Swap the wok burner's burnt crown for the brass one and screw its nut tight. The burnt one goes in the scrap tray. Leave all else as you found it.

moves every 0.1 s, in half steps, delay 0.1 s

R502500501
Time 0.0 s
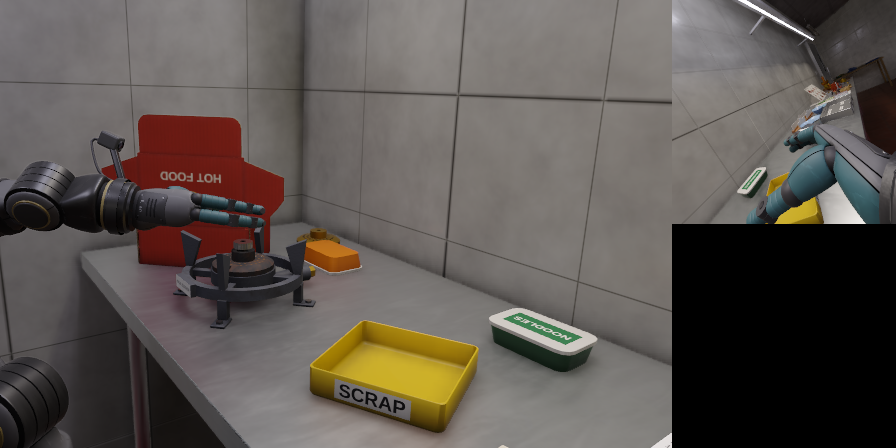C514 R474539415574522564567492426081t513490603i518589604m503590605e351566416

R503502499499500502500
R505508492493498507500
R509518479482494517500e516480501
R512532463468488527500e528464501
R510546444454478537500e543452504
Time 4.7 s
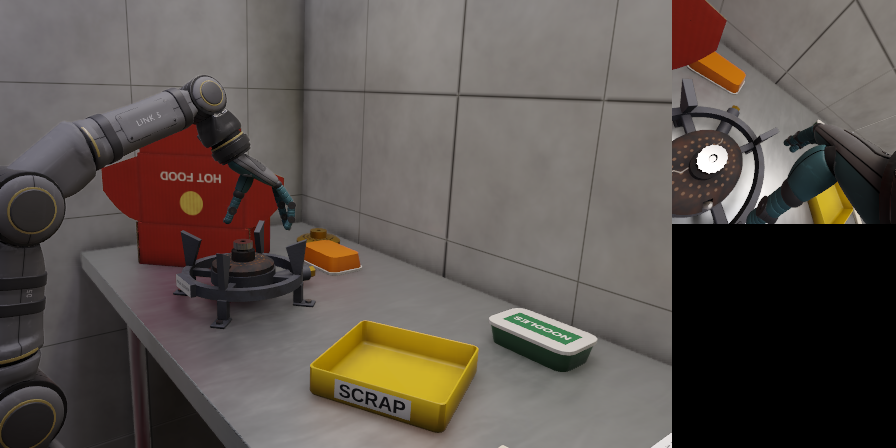C514 R470556481495600497597506522081t513490603i518589604m503590605e409539413

R451488575
R473492542506494494500
R488498518504498498500
hold
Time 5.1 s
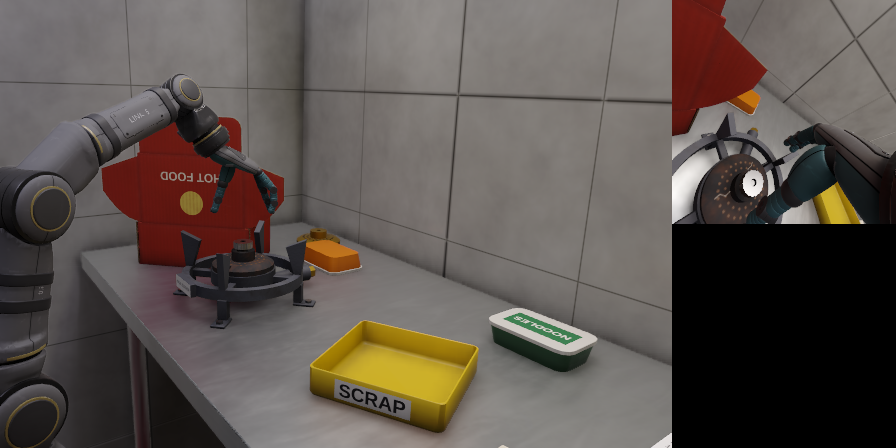C514 R464555491500600500597500526081t513490603i518589604m503590605e410540416

hold
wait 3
R501500498
hold
hold
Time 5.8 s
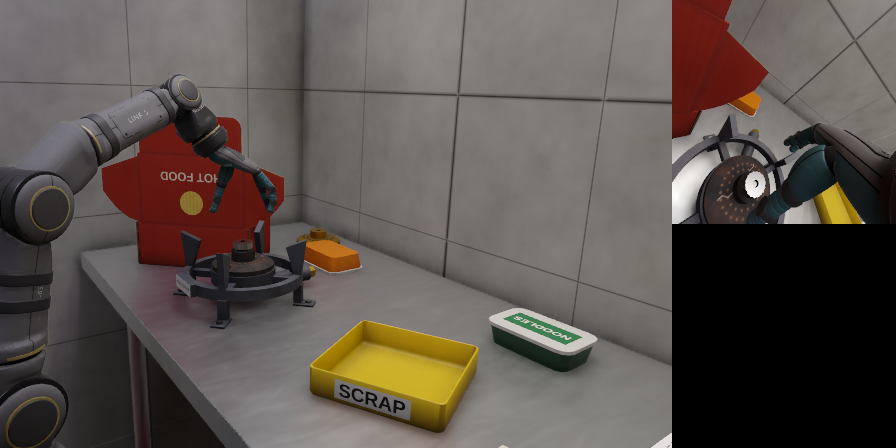C514 R463555491500600500597500526081t513490603i518589604m503590605e409540416

hold
R502516497t500502501i500498501m500498500
R503534495t500507501i500493501m500492500
R504558493t500511501i500489501m500488500
R504572493t500513500i500488500m500488500
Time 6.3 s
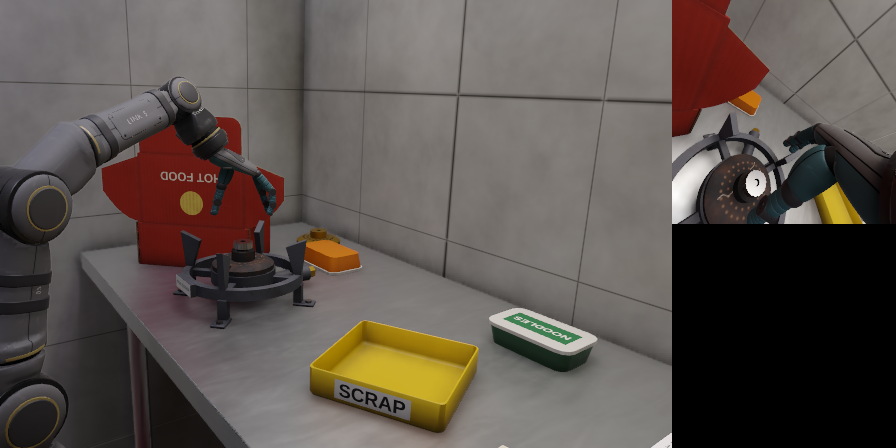C514 R463558490500600500597500526077t513494604i518584606m503584605e408539414

R504572493t500512500i500489500m500488500
R503562495t500502500i500499500m500499500
R502540497t500510500i500493500m500495500
Rt500504500i500496500m500496500
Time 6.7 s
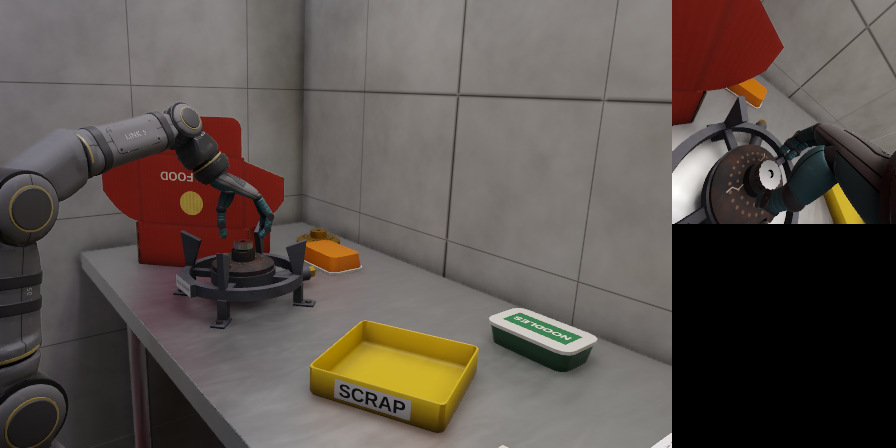C514 R464568489500600500597500526056t513505605i518574606m503574605e406539411

Rt500507500i500497500m500497500
Rt500499500i500499500m500498500
Rt500499500
hold
Rt500502500i500497500m500497500
R501504503500498500500t500505500i500495500m500495500
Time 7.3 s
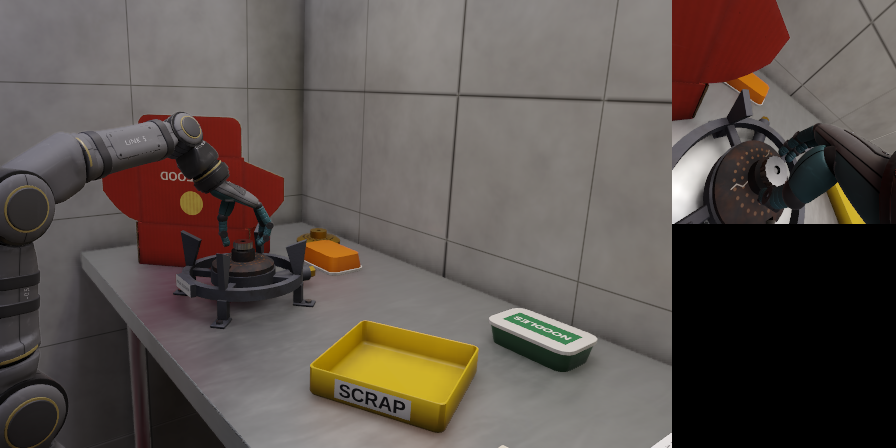C514 R464570489500600500597500526047t513510605i518569606m504570605e406539410

R501508503500496500500i500495500m500495500
R501510503500492500500t500504500i500495500m500495500
R501506503500490500500t500504500i500494500m500495500
R499502502500486500500t500504500i500494500m500495500
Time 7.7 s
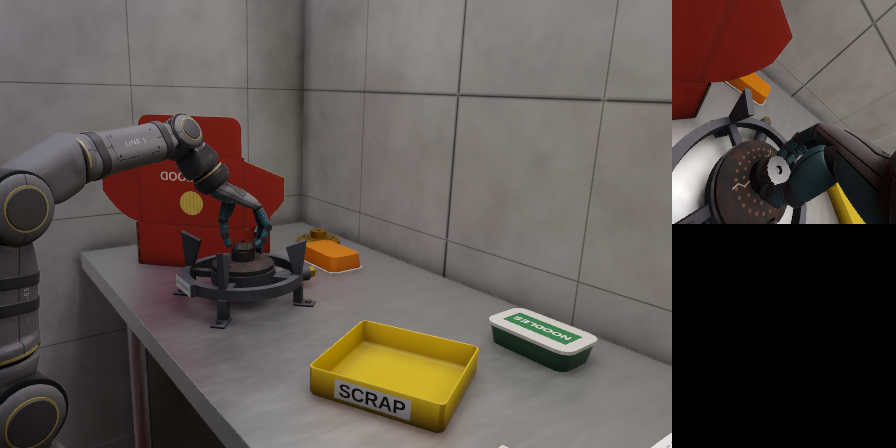C514 R464571490500600500596500528035t513515605i518563606m504563605e406539410

R499500502499482502500t500504500i500494500m500495500
R499500502500470500500t500505500i500499500m500495500
R499500502500454500500t500503499i500495499m500499499
R499500502500434500500t501511497i500490497m500496498
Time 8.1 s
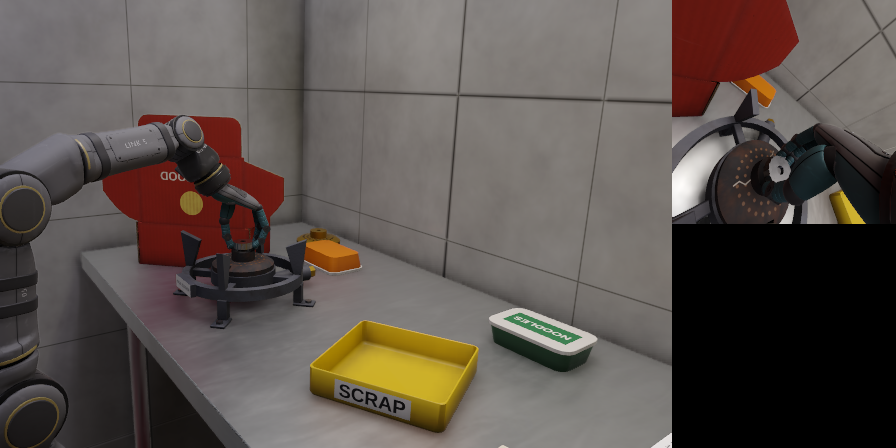C514 R464571490500600500592500539030t513518605i518561606m503559606e405539408

R499500502500416500500t501519495i500485496m500494498
R500498500500404500500t502521494i499483495m500492498
R500498500500400500500t502521494
R502496501500410500500
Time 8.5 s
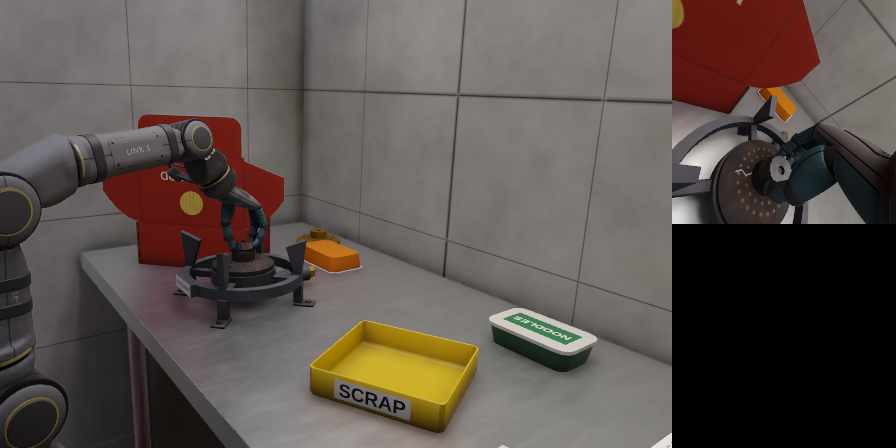C514 R463571490500600499568501574027t512519604i518559605m503559605e404538406

R502496501503424499500
R502496501503450499500
hold
R502498501500488500500
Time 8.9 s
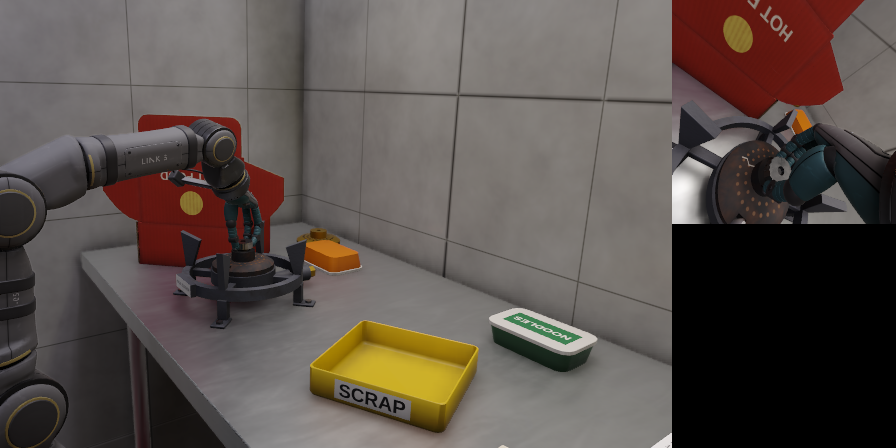C514 R464571490500600500535500594027t513519604i517558605m503558605e406539407

hold
hold
hold
R525498509500510500500t501517496i500488497m501495498
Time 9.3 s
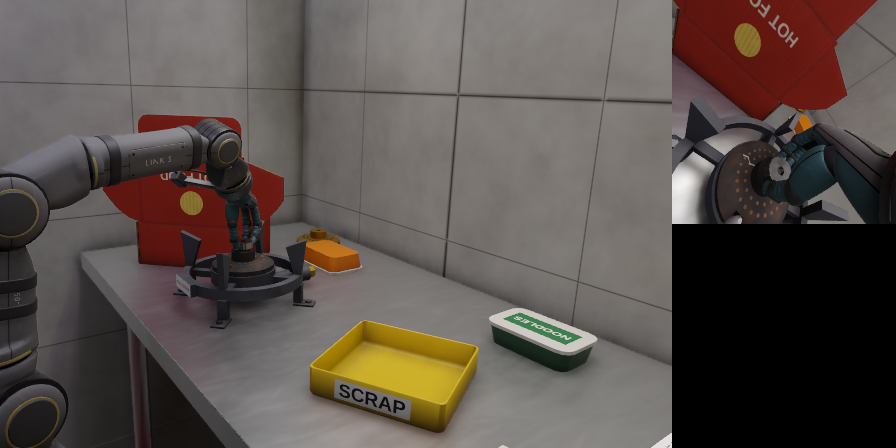C514 R464571490500600500532500595027t513518604i517558605m503558605e407539407

R547500519500518500500t500506499i500496499m500498499
R559500534500524500500t499500500i500501500m500501500
R555500548500528500500t498503499i499504500m499504501
R525502557500528500500t502504500i500506501m500505501
